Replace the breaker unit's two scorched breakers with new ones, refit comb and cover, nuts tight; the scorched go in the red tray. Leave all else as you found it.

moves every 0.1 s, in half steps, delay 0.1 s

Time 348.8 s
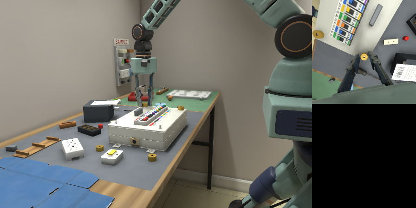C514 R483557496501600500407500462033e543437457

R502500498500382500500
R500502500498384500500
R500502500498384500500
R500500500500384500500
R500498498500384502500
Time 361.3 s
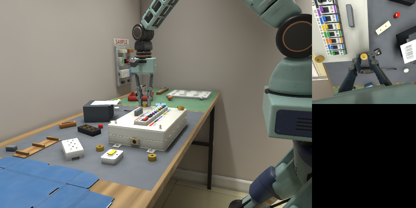C514 R483557496500600500404500526023e538436451

R502500498500618498500
R502500498500614498500
R502500498500618500500
R502500498502620500500
R502500498500620498500
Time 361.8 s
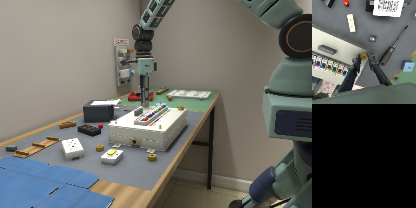C514 R483557496500600500477500597024e533437443

R500500498500608500500
R500500500500588500500
R500500500502558500500
R498500500500524500500
R500500500500508500500
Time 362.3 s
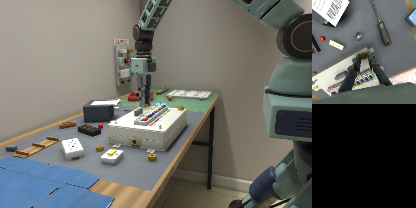C514 R483557495500600500558500581023e528440437

hold
hold
R500500500500502500513
hold
hold
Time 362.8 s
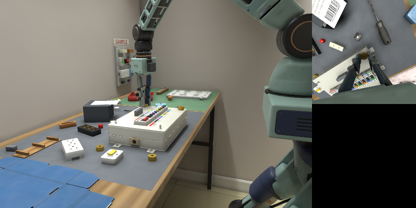C514 R483557495500600500561500580029e527440437

hold
R500494500
R500484498500498500500
R496474490500486500500e514482498
R490466477500466500500
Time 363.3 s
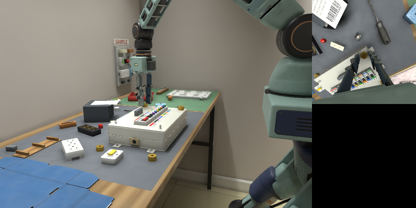C514 R483556495500600500561500580036e528439436

R482468460500442500500
R470478440500416500500
R466490424500400498500
R463496415500392498500
R463498415500392500500
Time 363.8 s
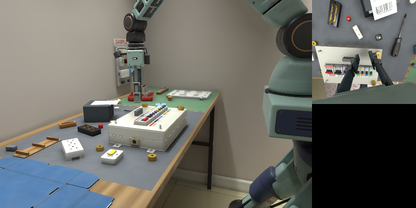C514 R477549480500600500493500600036e533433432

R460500413498388500500
R461500415498390500500
R461500415498390500500
R462500413498388500500
R462502413498388500500
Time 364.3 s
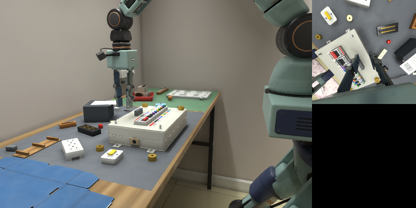C514 R466549457500600500410500543036e534431429

R463504417500392500500
R463508421500392500500
R466522426498392500500e481520509
R471540434498390500500e476530516
R475552445498396500500
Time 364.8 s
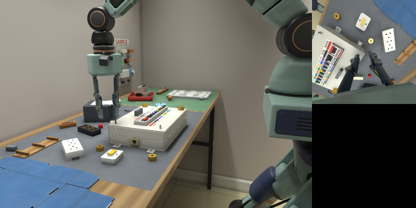C514 R457552435501600500417501444036e530434427

R478560451498402500500
R484554462498420500500
R490538475498446502500
R496520486498470502500
R499508496500488500500
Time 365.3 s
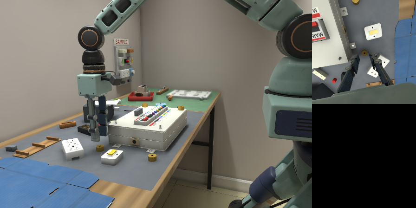C514 R452565425500600500474500404036e523443430

hold
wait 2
R500502500
R500506500
R500512500
R498518500
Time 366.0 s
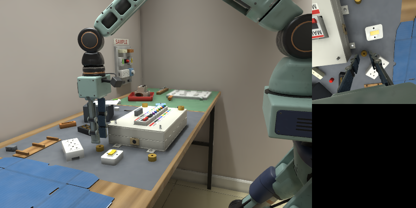C514 R452566424500600500479500402036e522444430

R498522500
R498524500
R498522502
R498520502
R500516500
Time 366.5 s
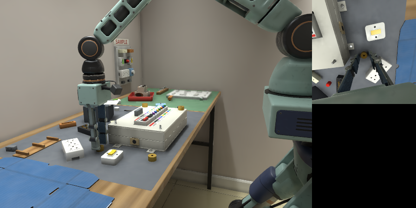C514 R452572424501600500479500402036e520448430

R500510500
hold
R500500500
R500500500500500500476
hold
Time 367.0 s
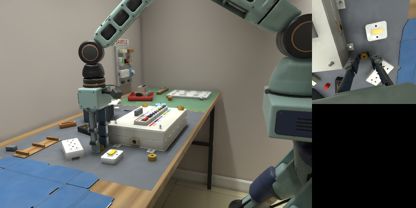C514 R452574424500600500479500402036e519449431

hold
hold
hold
hold
hold
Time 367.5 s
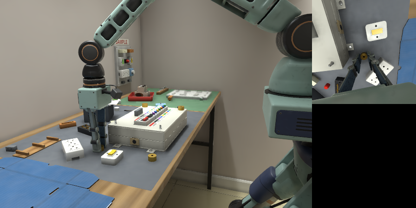C514 R452574424500600500479500402024e519449431

hold
hold
hold
R500488500
R500476500
R500460500500498500500
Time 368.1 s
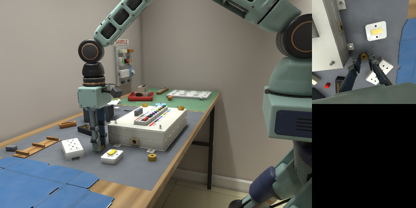C514 R452573424500600500479500402023e519448430

R500448500500490500500
R502442502500470500500
R505448505500446500500
R505460507500422500500
R505468509498404500500
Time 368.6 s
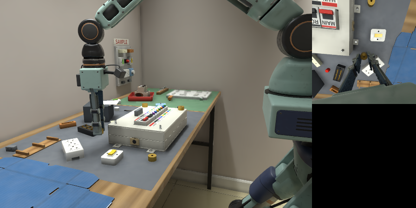C514 R452560425500600500501500400023e525442432

R508472511498394500500
R508474511500392500500
R507474509500388500500e517500542
R508474511500390500500e517502542
R510480515500394500500e516504540
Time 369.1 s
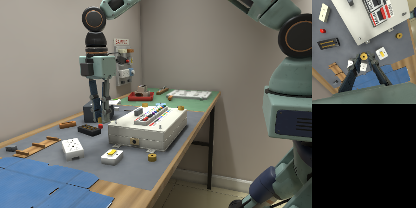C514 R454552428500600500589500454023e529440442

R512486514500392500500e518506540
R515492518498390500500
R516496522498390500500
R516498524500390502500
R518500524500390502500
